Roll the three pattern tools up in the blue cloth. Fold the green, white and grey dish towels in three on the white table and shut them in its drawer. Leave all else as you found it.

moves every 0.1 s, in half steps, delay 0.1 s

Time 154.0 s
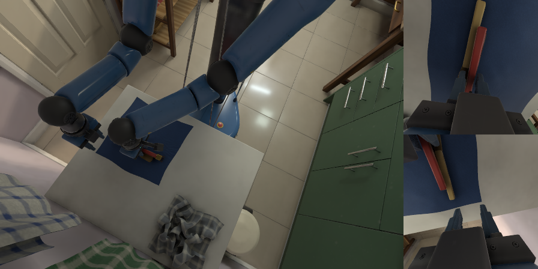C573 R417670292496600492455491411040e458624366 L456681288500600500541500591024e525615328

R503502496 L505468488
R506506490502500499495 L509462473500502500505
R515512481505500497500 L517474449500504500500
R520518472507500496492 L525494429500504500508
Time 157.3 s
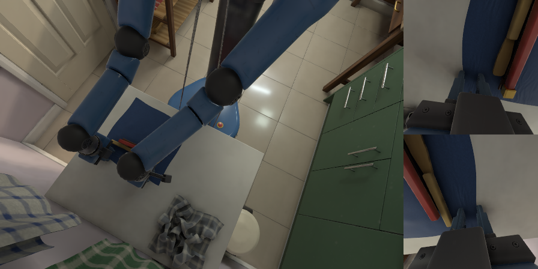C573 R424685284500600500455500411027e457617356 L464685265500600499546501589027e523604314

R501508502500500500494 L500508500502500499494
hold
R499508503502500499494 L503508501500500500494
hold
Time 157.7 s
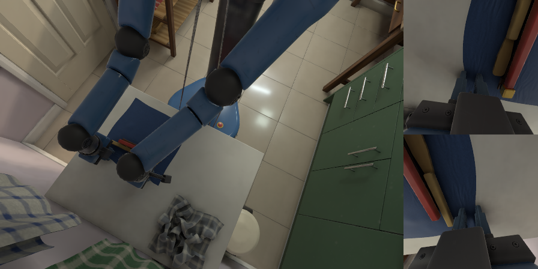C573 R424685284500600499455499411021e457617356 L463685264500600500546500589021e522604313

R500510500500500500494 L503506501501500497494
R501508502 L503508501
R499508503502500499496 L501508502500500500497
hold
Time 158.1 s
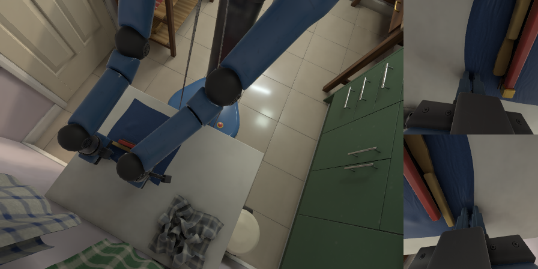C573 R424685284500600499455499411010e457618356 L464685264500600500546500589010e522604313

R501508502500500500495 L503508501502500499495
hold
hold
hold
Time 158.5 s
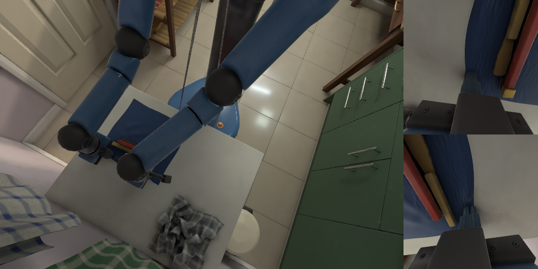C573 R424685284500600499455499411002e457618356 L463685264500600500546501589000e523604313

hold
R499508503 L502510504
hold
hold
L503508501
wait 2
L504502503
L504496504502500499513
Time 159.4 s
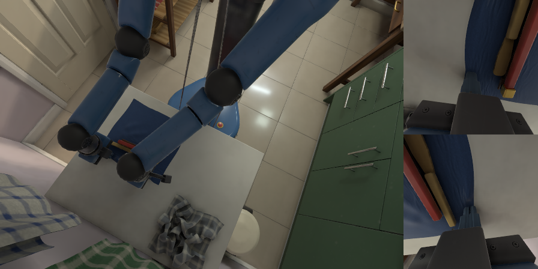C573 R424685284500600499455499411002e457618356 L464685264500600500546500589000e523604313

L506490504
L508488503500500500532
L512494505
L514500506502500499523
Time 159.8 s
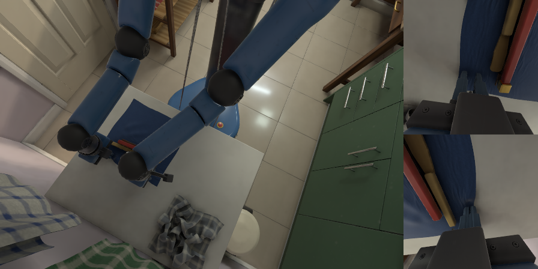C573 R424685284500600499455499411002e457618356 L466683265500600500546500589025e525607315

L511506504
L505510502
L501510502
L500508500
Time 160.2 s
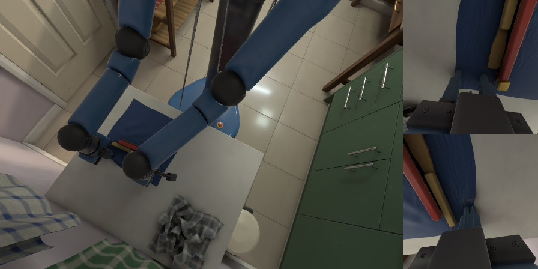C573 R424685284500600499455499411002e457618356 L468684266500600501546499589041e527610316

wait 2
L500504500
hold
L500506500
L500508500
hold
L500510500
L500508500499500498494
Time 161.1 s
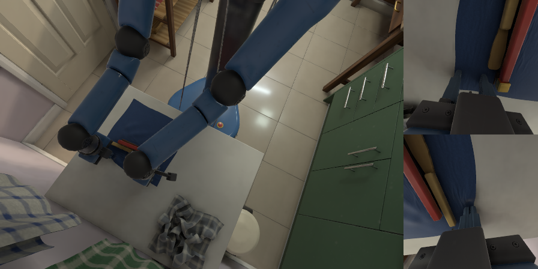C573 R424685284500600499455499411002e457618356 L468685266500600500546500589040e527610316

hold
hold
L500510500
L500510500502500499495
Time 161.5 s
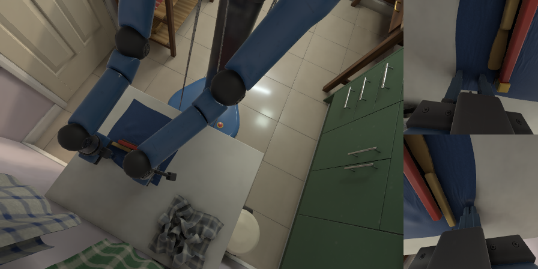C573 R424685284500600499455499411002e457618356 L467685266500600500546500589035e527610317

hold
L501508502502500499494
hold
L501510502502500499495
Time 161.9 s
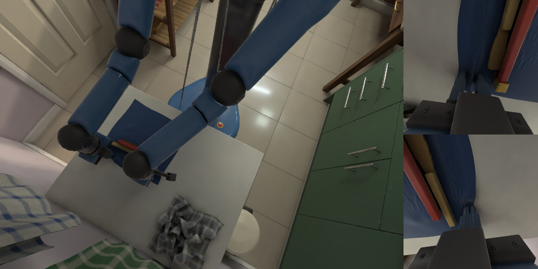C573 R424685284500600499455499411002e457618356 L467685266500600500546500589025e527610316

hold
L504510503502500499494
hold
L503510501502500499495
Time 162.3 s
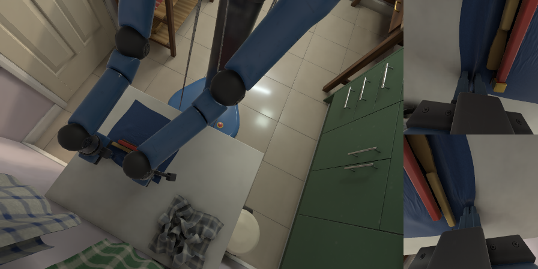C573 R424685284500600499455499411002e457618356 L467685266500600500546500589015e527610316

hold
L502510504502500499497
hold
hold
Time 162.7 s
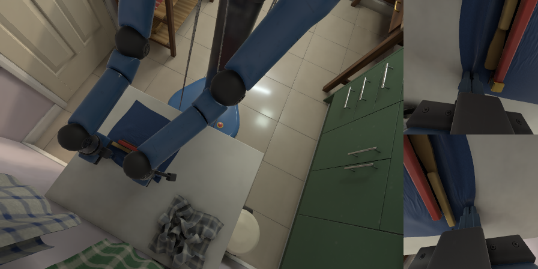C573 R424685284500600499455499411002e457618356 L467685266500600500546500589006e527610316

hold
L503508501
hold
hold
L501510502
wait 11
L503508501
hold
L500510500
hold
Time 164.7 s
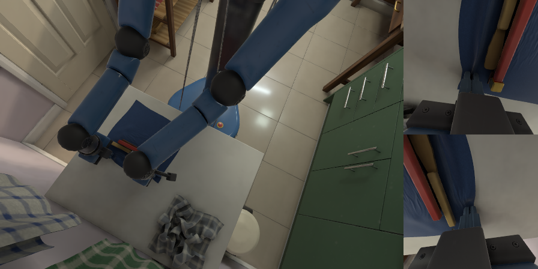C573 R424685284500600499455499411002e457618356 L467685266500600500546500589005e527610316

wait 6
L500508500
hold
hold
L500510500
hold
hold
hold
L503508501
hold
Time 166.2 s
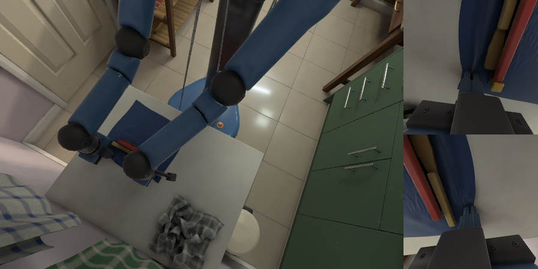C573 R424685284500600499455499411002e457618356 L467685266500600500546500589005e527609316

L500510500
hold
hold
hold
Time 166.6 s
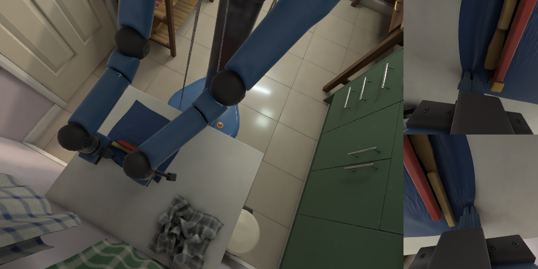C573 R424685284500600499455499411002e457618356 L467685266500600500546500589005e527610316

hold
hold
hold
hold
hold
L500508500
hold
hold
L500510500
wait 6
L500508500
hold
hold
R502504504 L501504502498500501500
R503498505500500500500 L501500502
R503490505498500501500 L502492504496500502500
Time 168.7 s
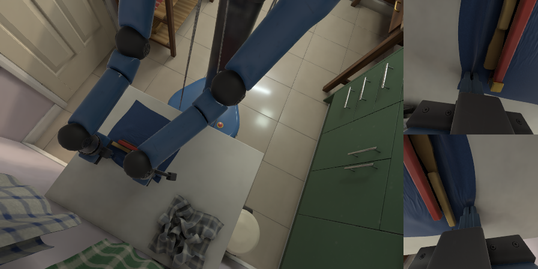C573 R424685284500600499455499411002e457618357 L467685266500600500546501589004e527610317

R504482507496500502500 L504484503495498503495
R505476509495500503500 L504480504493498504500
R505476511495500503500 L504480507493500504500
R506482512495500503500 L504484507493500504500
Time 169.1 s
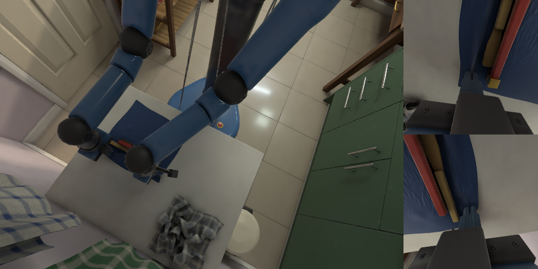C573 R425681286498600496455496411002e459621360 L468682267498600495545505589002e530614320

R506486512493500504500 L504484507493500504500
R507488514491500505500 L505486511492500502500
R509490518491500505500 L506486512490500503500
R510492520491500505500 L507488514491500505500
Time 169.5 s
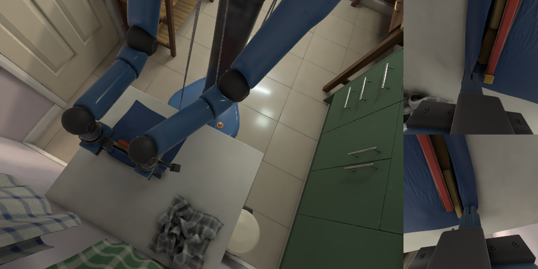C573 R426678289495599490455489411002e462625366 L469678269495599489545512589002e534619324

R510492520493500504500 L507490514493500504500
R510494520495500503500 L507492514495500503500
R510498520495500503500 L507494514495500503500
R510500520 L507498514496500502500
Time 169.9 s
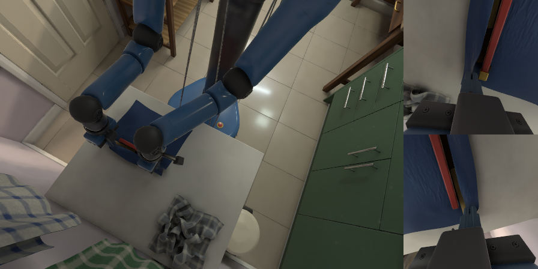C573 R429676293493599485455483412002e465629374 L471676272492598484544518588002e538623329

R510500520496500502500 L507498514496500502500
R508502516 L506498512
R506502512 L505498509498500501500
hold
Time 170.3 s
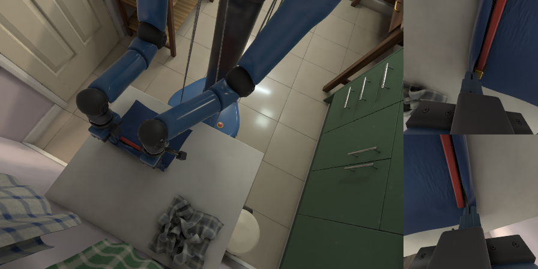C573 R430676297492598482456481412002e468631379 L472675275491598482544520587002e541625332

hold
hold
hold
R501500502
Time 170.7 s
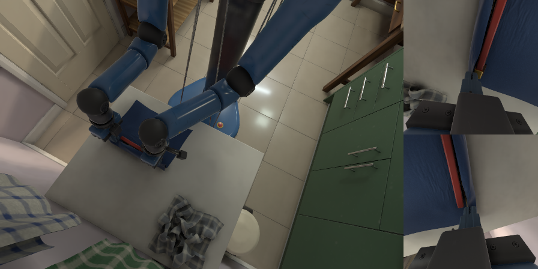C573 R431676297492598483456481412002e468631380 L472676275491598481544521587002e542626333

L501500502
R503500505499500503500 L503500505
R505500511497500504500 L505498509498500501500
R508498516496502502500 L509498513496500502500
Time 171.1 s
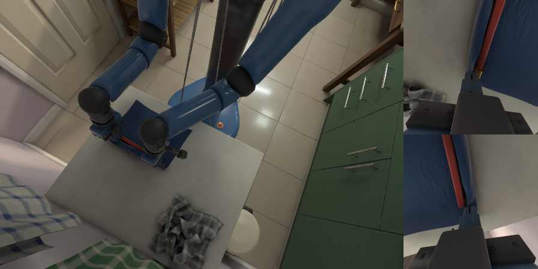C573 R431677298491598482456480413002e468631380 L472676276491598481544521587002e542626333

R510496520495502503500 L511498517497500504500
R511500521495500503500 L512498519497502504500
R510502520 L510500520496502502500
R508506521496500502500 L510506520496500502500
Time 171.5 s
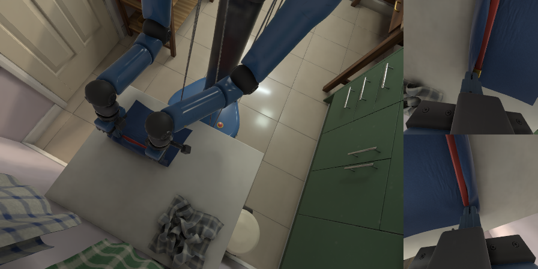C573 R433676302489597479456476414002e471633386 L475675280489597479544524587002e546628337

R508508521496500502500 L510508520496500502500
R509510518496500502500 L512508519
R508512516496500502500 L511508517496500502500
R507510514 L509508513
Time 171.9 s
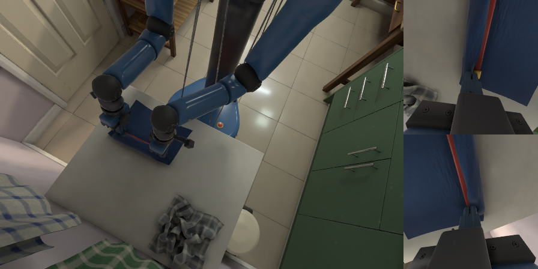C573 R435678306488596476456473414002e473635392 L477677284488596477544526586002e550631341

R504508512 L507510510
L504508504
hold
R499504498501500502500
